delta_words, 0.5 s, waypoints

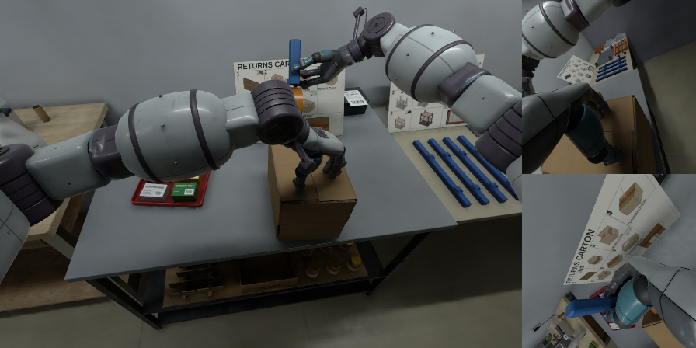R 108 391 781, -99 7 -9, 3 94 35, 17, tips 10 39 152, 30 70 152, 8 84 154. L 135 481 410, 0 100 1, -86 1 -51, 74, tips 22 -10 153, 30 -105 155, 6 -105 154. Base. Head -8 49. Camera 755, 0 75 66, 100 0 0

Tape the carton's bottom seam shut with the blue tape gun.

R right 4 up 55 near 44 tipaway 13 ccw 1 tipleft 1 close 15t525526492i500493497m498482494 L left 1 down 8 tipaway 0 open 3t498501500i500500500m500497501 B500500500
